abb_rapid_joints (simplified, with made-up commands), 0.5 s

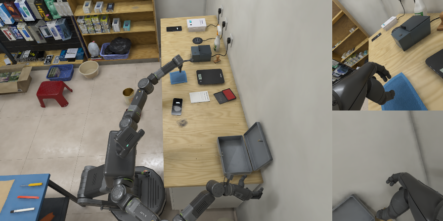R joints 122 41 -98 81 -130 48 -47, 758 -208 1109, 70 58 -42, 64 -77 1, 80, tips 15 0 124, 24 94 125, 6 95 125, -10 40 66, -21 39 60. L joints 122 72 -91 45 -132 86 -120, 443 796 977, 5 3 -100, 3 -100 -3, 32, tips 15 -23 124, 24 -70 125, 6 -70 125, -10 -40 66, -21 -39 60. Torso joints 169. Base. Camera 365 -552 2275, -3 58 -81, 100 -2 -5
T_ROB_R: MoveAbsJ [121.9,41.0,-98.3,80.9,-129.5,48.0,-47.4], v10, fine, tool0;
T_ROB_R: g_MoveTo 79.6;
T_ROB_R: Set_thumb [15.1,-0.4,124.5];
T_ROB_R: Set_index [24.1,93.9,125.2];
T_ROB_R: Set_middle [6.1,94.6,125.4];
T_ROB_R: Set_ring [-9.9,40.3,66.0];
T_ROB_R: Set_little [-21.1,38.8,59.7];
T_ROB_L: MoveAbsJ [121.6,71.9,-91.1,44.7,-131.8,86.3,-120.4], v10, fine, tool0;
T_ROB_L: g_MoveTo 31.7;
T_ROB_L: Set_thumb [15.0,-23.4,124.4];
T_ROB_L: Set_index [23.6,-70.4,125.2];
T_ROB_L: Set_middle [5.9,-69.8,125.3];
T_ROB_L: Set_ring [-9.9,-40.1,66.3];
T_ROB_L: Set_little [-21.4,-39.0,59.6];
Set_torso [168.7];
Set_base [0.0,0.0,0.0];

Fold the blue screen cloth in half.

T_ROB_R: MoveAbsJ [122.2,43.1,-98.1,81.4,-128.3,47.3,-49.4], v40, fine, tool0;
T_ROB_R: g_MoveTo 79.4;
T_ROB_R: Set_thumb [15.4,0.4,124.4];
T_ROB_R: Set_index [24.0,93.8,125.2];
T_ROB_R: Set_middle [6.2,94.8,125.4];
T_ROB_R: Set_ring [-9.9,40.4,66.0];
T_ROB_R: Set_little [-20.8,38.7,59.8];
T_ROB_L: MoveAbsJ [120.3,67.7,-91.5,28.7,-132.4,79.1,-128.6], v150, fine, tool0;
T_ROB_L: g_MoveTo 32.1;
T_ROB_L: Set_thumb [15.3,-22.8,124.3];
T_ROB_L: Set_index [23.7,-69.8,125.3];
T_ROB_L: Set_middle [5.9,-70.0,125.4];
T_ROB_L: Set_ring [-10.0,-39.8,66.6];
T_ROB_L: Set_little [-20.7,-39.1,59.7];
